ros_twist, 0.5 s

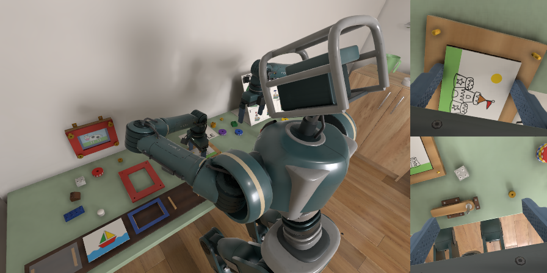R 325 -137 238, 0 0 -100, 0 -100 0, 110. L 427 74 32, 0 1 -100, 100 3 0, 90. Base. Camera -154 478 726, 61 -47 -64, -58 -81 5

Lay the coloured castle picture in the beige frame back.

right_twist: {linear: {x: 0.000, y: 0.000, z: 0.000}, angular: {x: 0.00, y: 0.00, z: 0.00}}
right_gripper: {position: 0.110}
left_twist: {linear: {x: -0.001, y: -0.001, z: 0.000}, angular: {x: 0.00, y: 0.00, z: -0.02}}
left_gripper: {position: 0.100}
cmd_vel: {linear: {x: 0.000, y: 0.000}, angular: {z: 0.000}}
